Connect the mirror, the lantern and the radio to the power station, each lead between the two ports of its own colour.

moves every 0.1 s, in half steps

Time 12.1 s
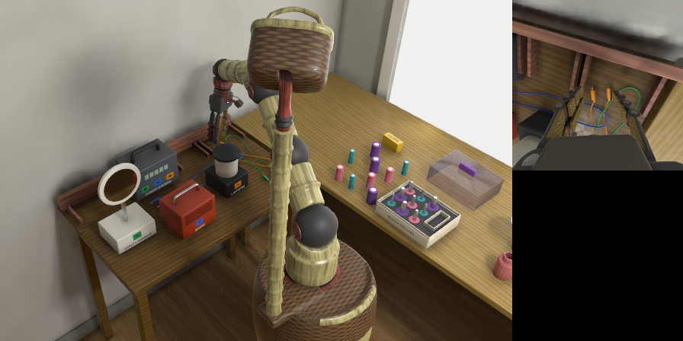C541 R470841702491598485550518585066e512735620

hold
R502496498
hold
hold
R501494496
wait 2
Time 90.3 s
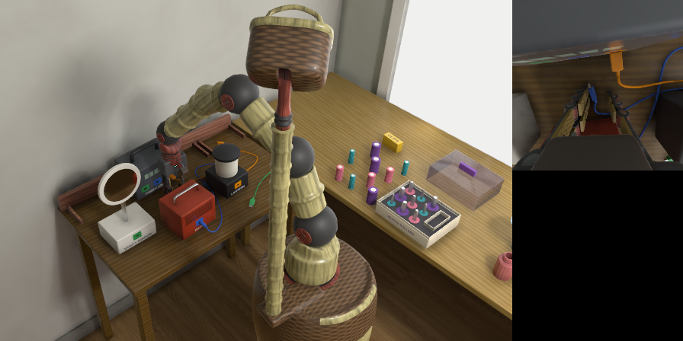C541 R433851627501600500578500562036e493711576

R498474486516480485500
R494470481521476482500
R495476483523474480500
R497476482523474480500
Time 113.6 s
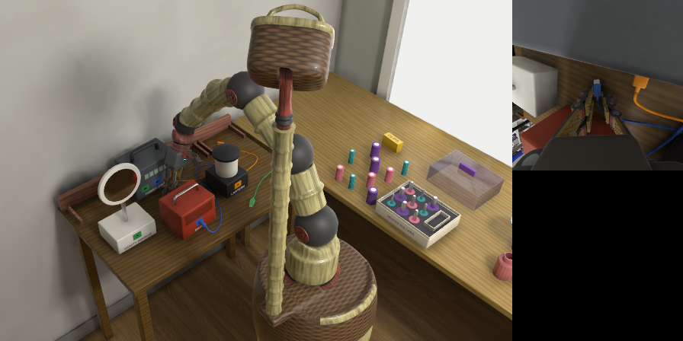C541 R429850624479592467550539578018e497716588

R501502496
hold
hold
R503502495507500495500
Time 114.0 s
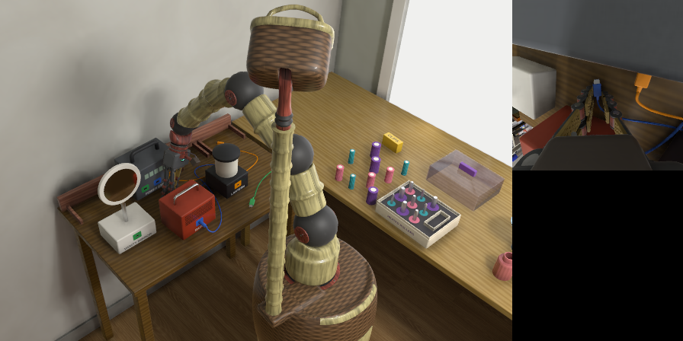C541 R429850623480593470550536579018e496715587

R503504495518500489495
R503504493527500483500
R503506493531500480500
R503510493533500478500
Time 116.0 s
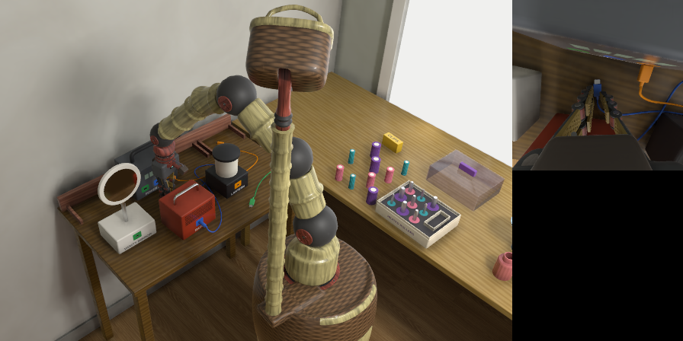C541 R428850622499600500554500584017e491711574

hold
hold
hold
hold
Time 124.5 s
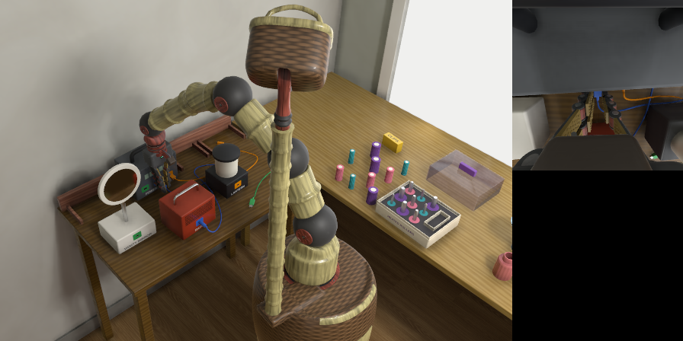C541 R423843631505600505571493570016e489713575

R495494507
R497496505498500502500
R497496507497500505500
R497494507502500500500
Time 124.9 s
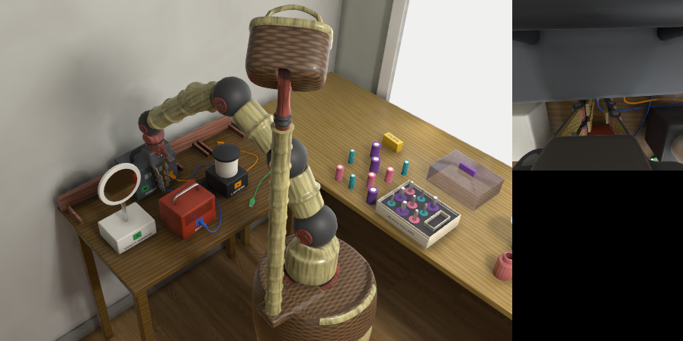C541 R422843632504600504571494570016e488713577

R495494507507500495500
R491494508506500497500
R492494512501500504500
R490494514499500506500
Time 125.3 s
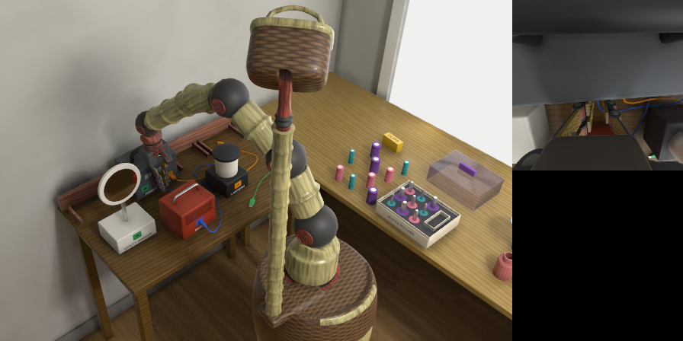C541 R422843632507600505571491570016e487715577

R488496514
hold
hold
hold
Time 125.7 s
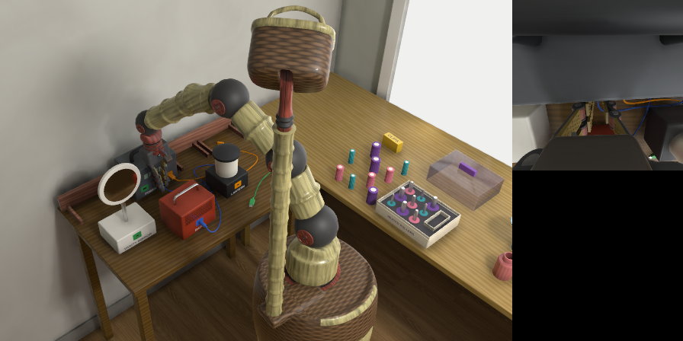C541 R421843632507600504571492570016e486715577

hold
R496496511498500511500
R497498509494500513500
R497498507499500508500
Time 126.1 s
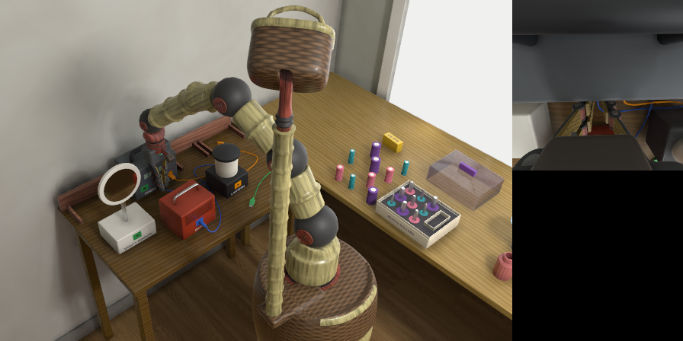C541 R421843632502600501571498570016e488715578

R495496507509500496500
R495496505514500489500
R495496505514500489500
R497496505504500499500
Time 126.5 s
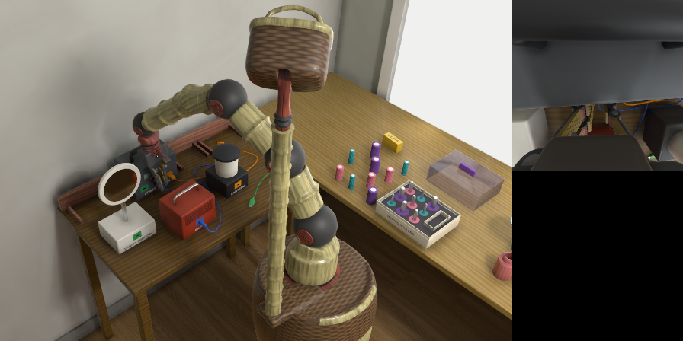C541 R420843633509599508571488570016e485715576

R497496509496500509500
R497496509
hold
hold
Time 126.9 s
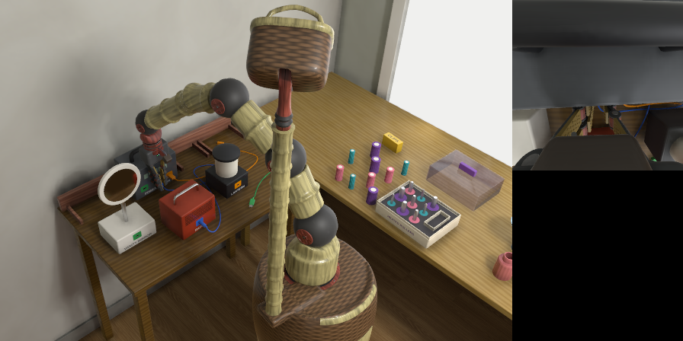C541 R420843633506600505571492570016e486715577

R495496507
R494498509500500502500
hold
hold
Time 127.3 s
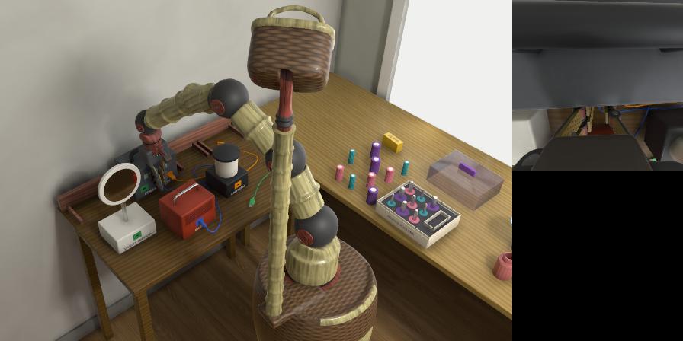C541 R420843633506600504571493570016e486716578

R500498502
R506498497
R507498495
hold
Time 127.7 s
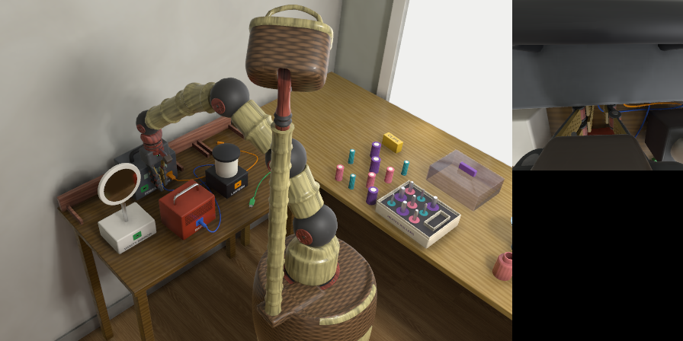C541 R420843633505600506571493570016e487715577

hold
R502496500
R500496502500500500515
hold
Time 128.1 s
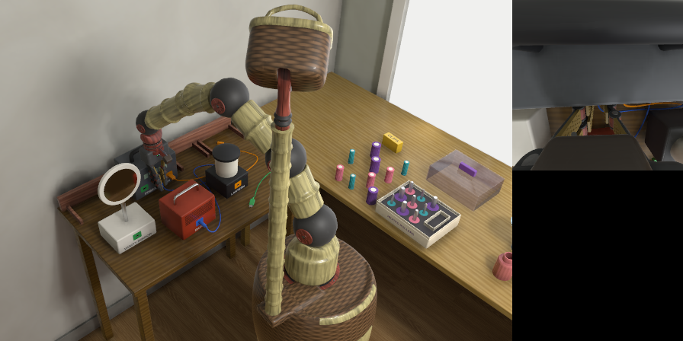C541 R420843633505600505571493570016e487715577

R502496502500500500500
R502496500
hold
hold
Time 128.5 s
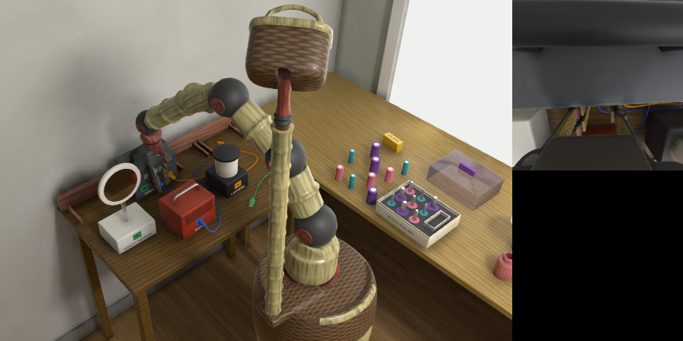C541 R420843633505600505571493570031e487715577

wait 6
R504496499
hold
hold
R502496500
R502492500500500500505
R505470495
R508450490500498502500
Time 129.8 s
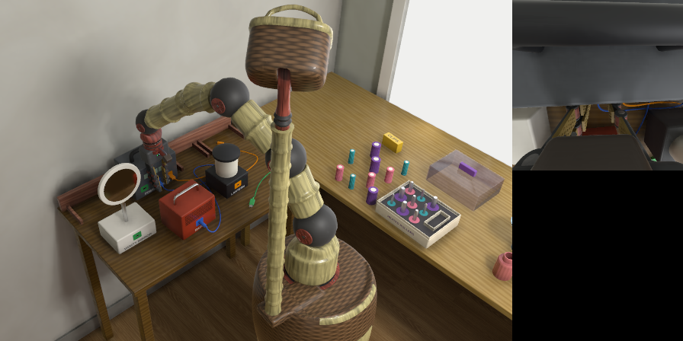C541 R420841633505600505571493570031e487714576

R518446489503486506500
R528458489505472507500
R535464492510466510500
R540464495513466514500
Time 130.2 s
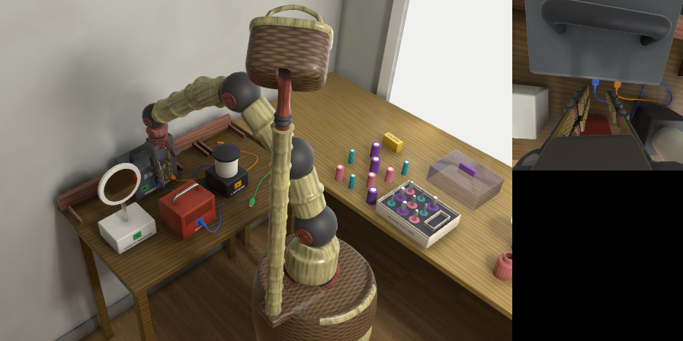C541 R425833631499600510560493580036e496705571

R544462494517466515500
R546462494517468515500
R546462496519468513500
R548464497521470513500
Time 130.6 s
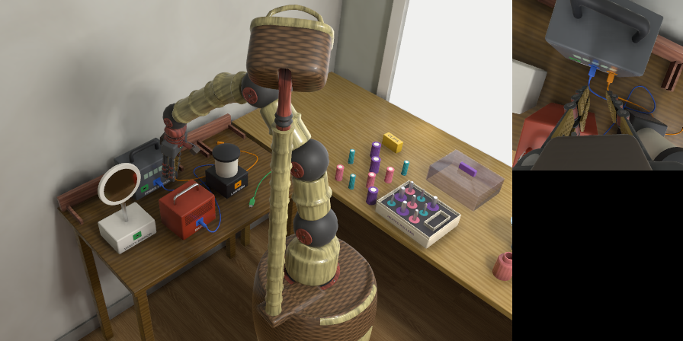C541 R433825630485597520541488591036e510696562

R548466495520468511500
R550464493520468509500
R552468493521468506500
R551470491521468504500
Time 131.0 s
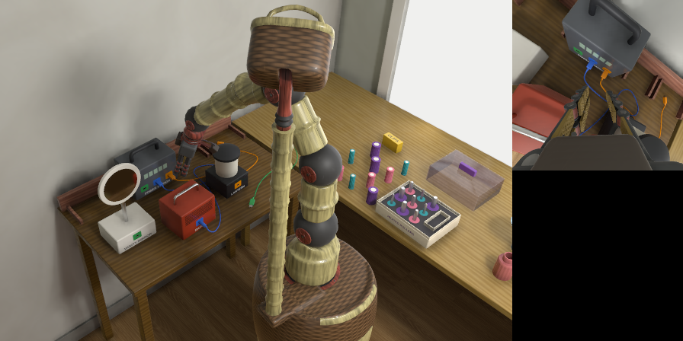C541 R443819629473592529520476595036e524690553

R551474491520466498500
R551478489517466495500
R551484489517466491500
R552490486514466489500
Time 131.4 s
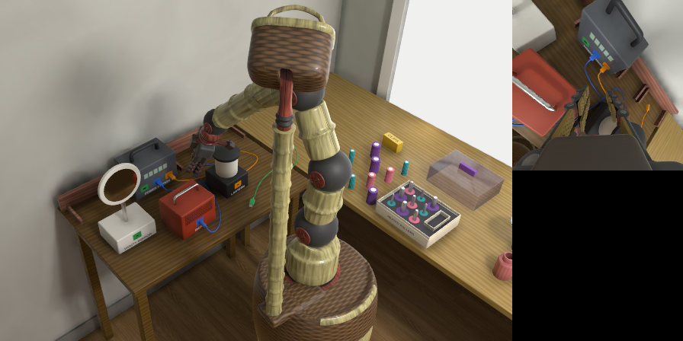C541 R453815627467588534497463593036e534687546

R552496485512466486500
R552500483511466484500
R552506483509466482500
R554512484509466480500
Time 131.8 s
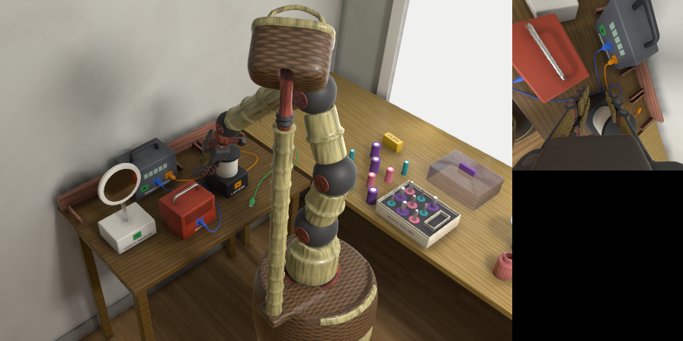C541 R463815623468589533470457585036e540686541

R557518488504466479500
R557522488502468479500
R559526491498468478500
R560530493498468478500
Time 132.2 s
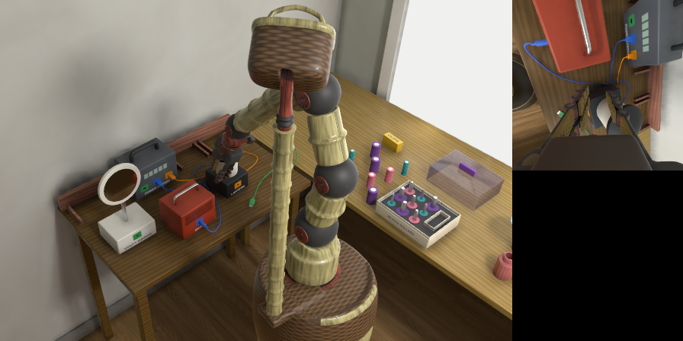C541 R474820621474592528445462575036e541686540

R563532499494468477500
R563534501492470477500
R562534507490470477500
R562536507488470478500
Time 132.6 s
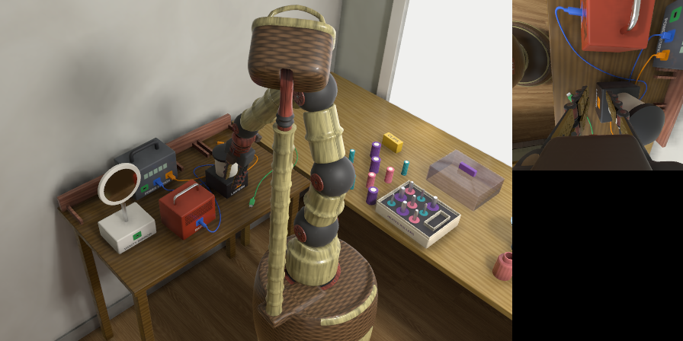C541 R487827621484597518425476562036e539687545

R560538507486468478500
R557538510486468480500
R552540509487468482500
R548542510489466484500
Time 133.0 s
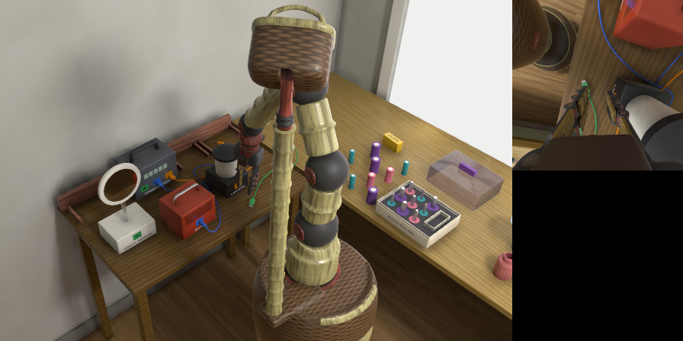C541 R498836623495600506411493544036e535690556

R540544505490464488500
R527542505492466491500
R516526501497478496500
R506508499500492498500
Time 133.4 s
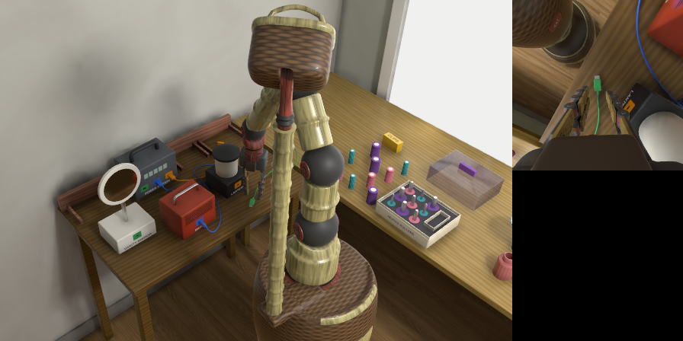C541 R504845624501600499403501523036e532693565

hold
hold
hold
hold
hold
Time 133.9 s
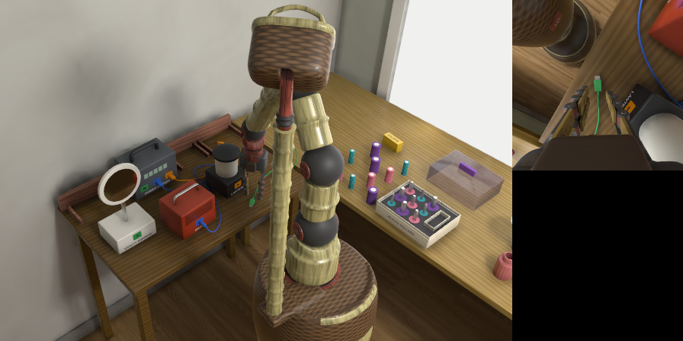C541 R504845624501600500403501523036e532693565

R500498500
hold
hold
hold
R501506494500498502491
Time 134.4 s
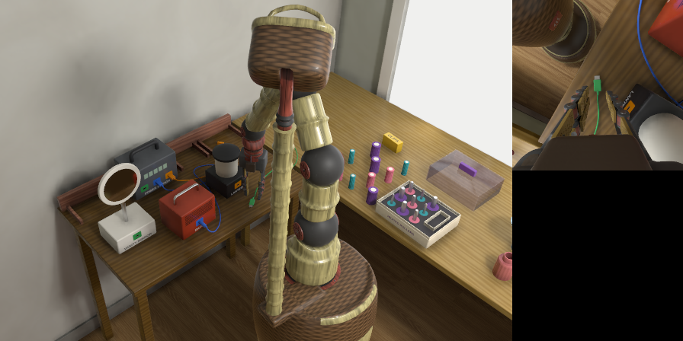C541 R504845624501600500403501523036e532693565

R500516490500496502500
R501524492500496502500
R500522498
R502516500
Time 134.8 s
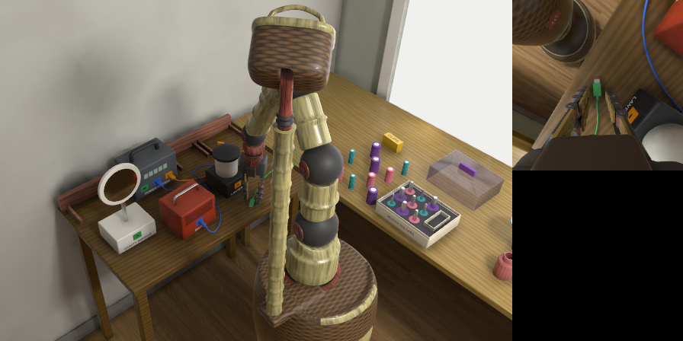C541 R503850623500600500402500521030e530695568

R502508498
R502502498
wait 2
R502498500500500500489
hold
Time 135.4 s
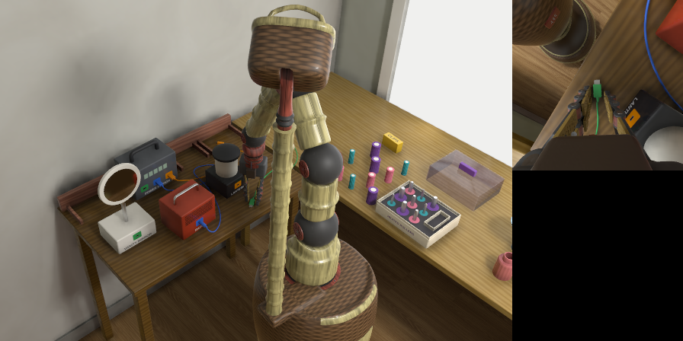C541 R503851623500600500402500521027e530696569

hold
hold
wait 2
R502498500
R502502500
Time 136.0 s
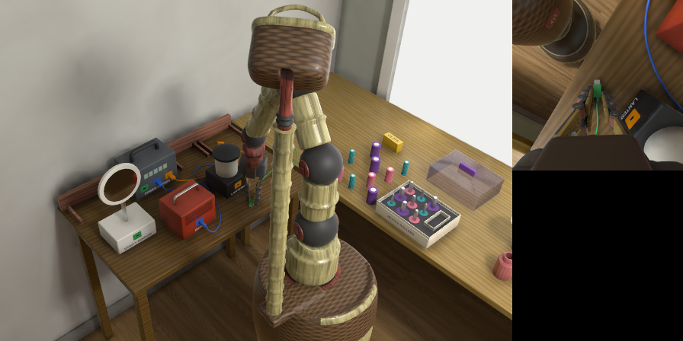C541 R503851623500600500402500521017e530696569

R502506500
R502510500
R502508498
hold
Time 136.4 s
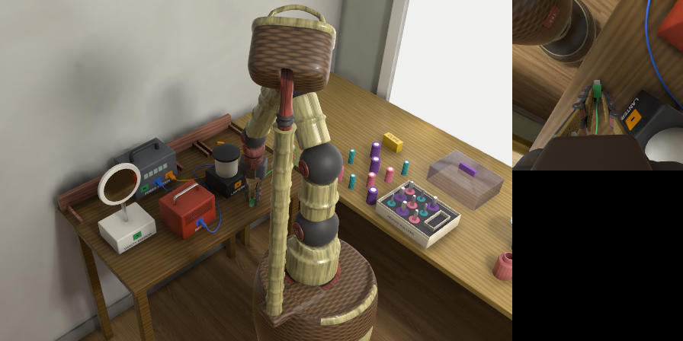C541 R503852623500600500402500521017e529696570

R502506498500500500492
R502506498500500500492
R502504498500500500492
hold
hold
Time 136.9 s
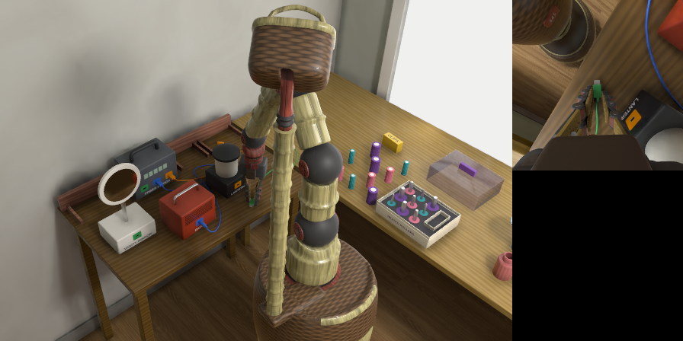C541 R503852623500600500402500521016e529696570

hold
hold
hold
hold
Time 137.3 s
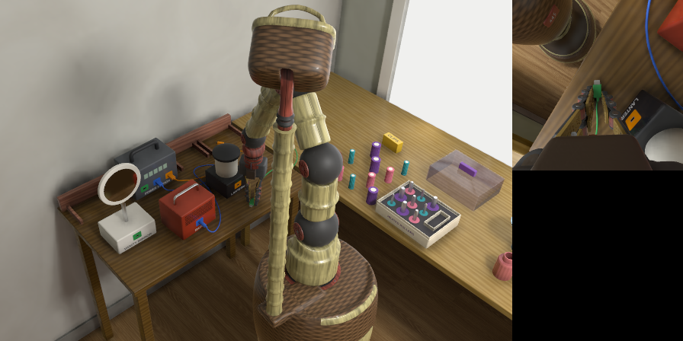C541 R503852623500600500402500521016e529696570

hold
R498478486500506502500
R491450471503514504500
R482424457507522507500
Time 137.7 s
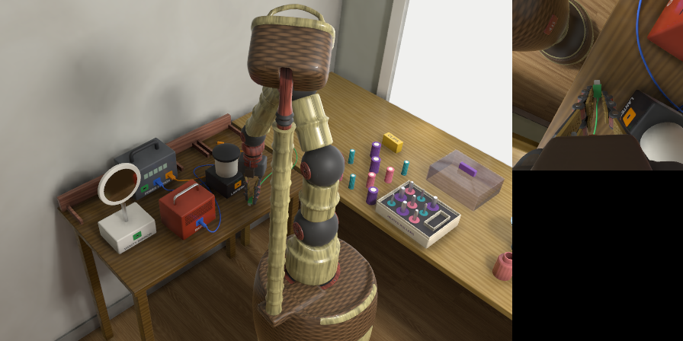C541 R502846620499600502404498527016e531694564

R474420446512528508500
R465432441512530512500
R457446441513532516500
R450456438512532520500
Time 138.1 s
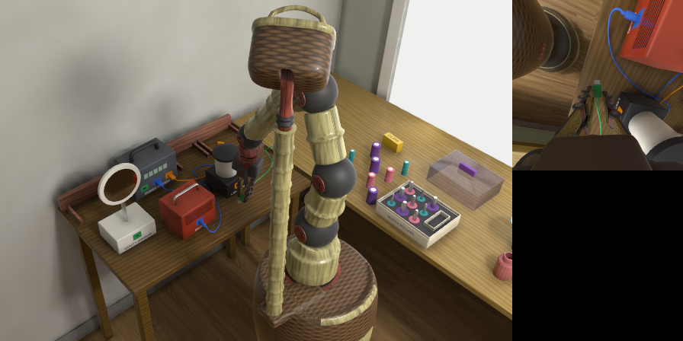C541 R494833608491599513413486547016e540687544

R446458435510530523500
R441456431507528525500
R437454430503526526500
R432452429499522527500
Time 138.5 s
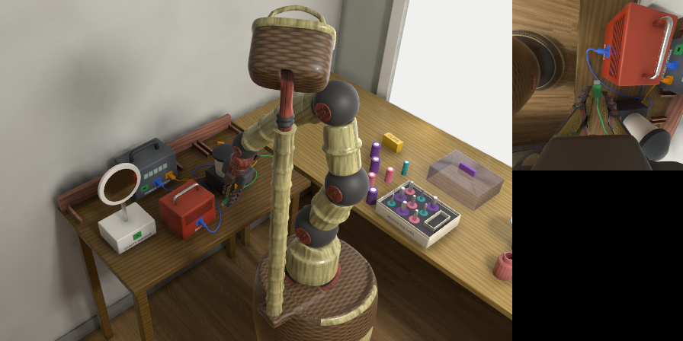C541 R481824594479595522427470561016e551686529

R430454429496518523500
R426456430494514521500
R424460430491512520500
R422460431489510520500
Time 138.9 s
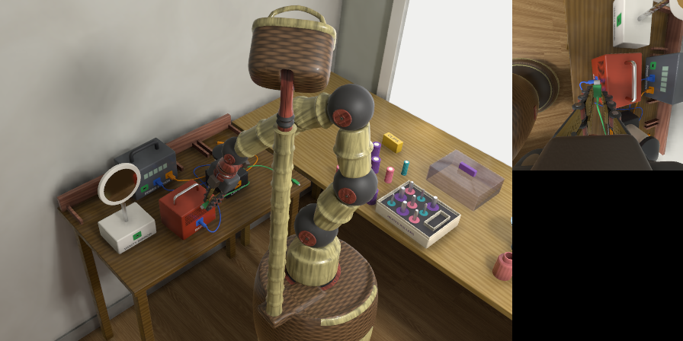C541 R466816580468592522439462570016e559686526

R420462431489508518500
R419464433489508516500
R417468434487508517500
R417470434487508517500
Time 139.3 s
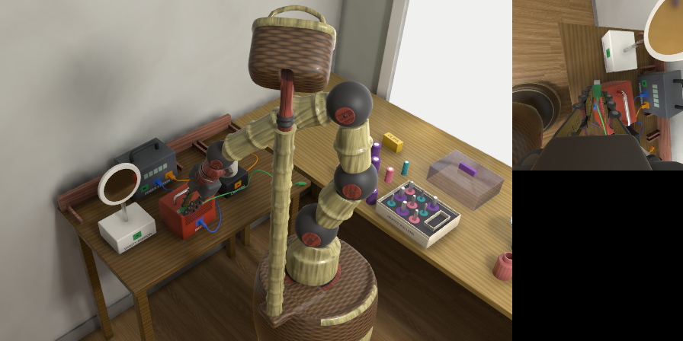C541 R449810567459589518448461576016e559686528

R417468434487508517500
R417468434484508515500
R417470436482510515500
R420470437483512517500
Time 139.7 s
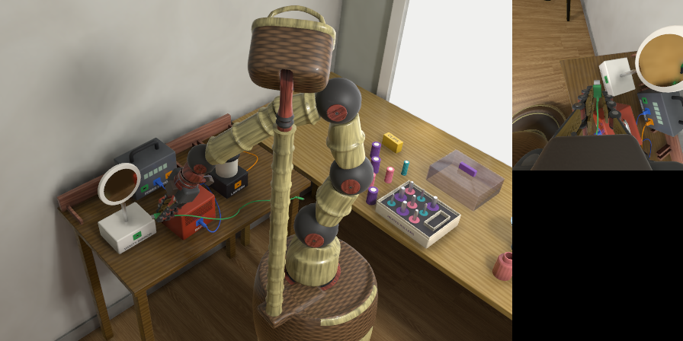C541 R432804554451586512458464583016e552686531

R427474444485512517500
R455482463
R483490485495502505500
hold
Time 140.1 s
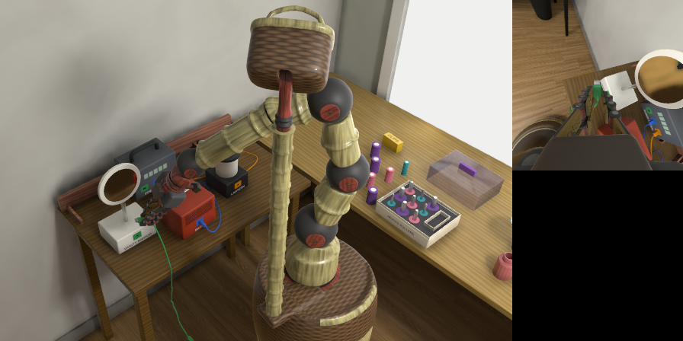C541 R423801548446584509463467587016e548686532

hold
hold
hold
hold
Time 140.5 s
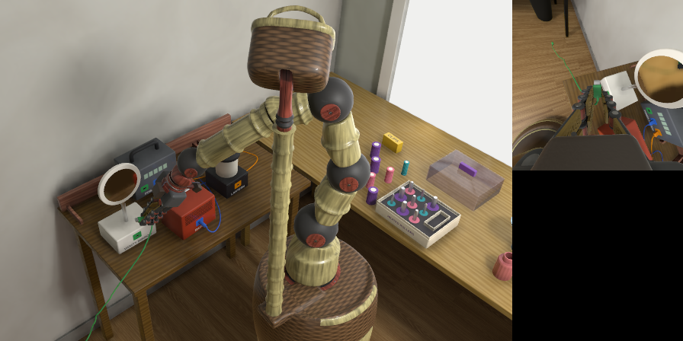C541 R423801548446584509464467587016e548686532

hold
hold
hold
hold
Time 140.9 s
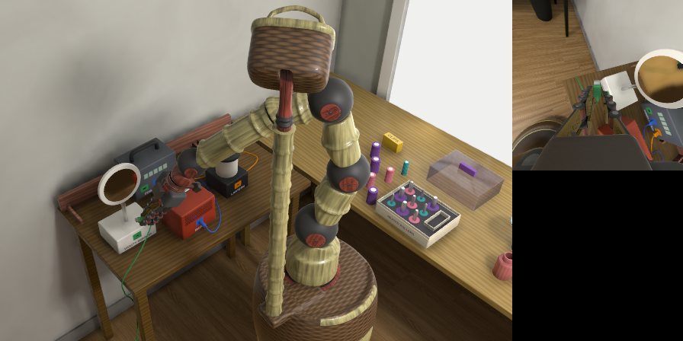C541 R423801548446584509463467587016e548686532

hold
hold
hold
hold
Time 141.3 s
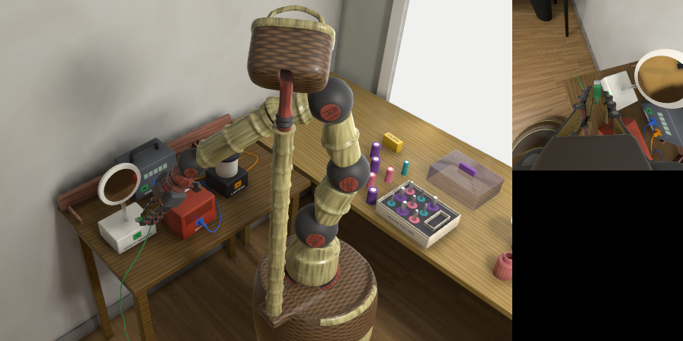C541 R423801548446584509463467587016e548686532

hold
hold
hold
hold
